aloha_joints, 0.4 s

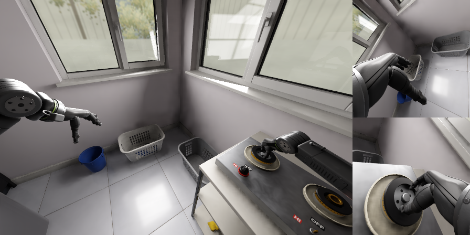R joints 65 52 -68 82 52 -59 41, 641 -327 880, 1 1 -100, 99 -12 1, 31, tips 13 6 105, 13 63 105, 5 36 62, -8 34 56, -18 33 50. L joints -67 79 95 124 87 -81 23, 387 417 1086, 0 0 -100, -100 0 0, 81, tips 13 10 103, 18 -89 104, 3 -90 105, -11 -90 102, -24 -88 86. Torso joints 684. Base. Camera 139 21 1373, 80 19 -56, 23 -97 0
[-1.169, 1.373, 1.658, 2.171, 1.525, -1.417, 0.409, 1.00, 0.013, 0.010, 0.103, 0.018, -0.089, 0.104, 0.003, -0.090, 0.105, -0.011, -0.090, 0.102, -0.024, -0.088, 0.086, 1.138, 0.906, -1.191, 1.423, 0.903, -1.023, 0.708, 0.39, 0.013, 0.006, 0.105, 0.013, 0.063, 0.105, 0.005, 0.036, 0.062, -0.008, 0.034, 0.056, -0.018, 0.033, 0.050, 0.684, 0.000, 0.000, 0.000]

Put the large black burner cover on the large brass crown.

[-1.169, 1.375, 1.657, 2.171, 1.525, -1.416, 0.410, 1.00, 0.013, 0.010, 0.103, 0.018, -0.089, 0.104, 0.003, -0.090, 0.105, -0.011, -0.090, 0.102, -0.024, -0.088, 0.086, 1.138, 0.905, -1.191, 1.421, 0.904, -1.023, 0.706, 0.00, 0.017, 0.055, 0.086, 0.019, 0.020, 0.082, 0.005, 0.036, 0.059, -0.008, 0.034, 0.053, -0.017, 0.033, 0.048, 0.684, 0.000, 0.000, 0.000]
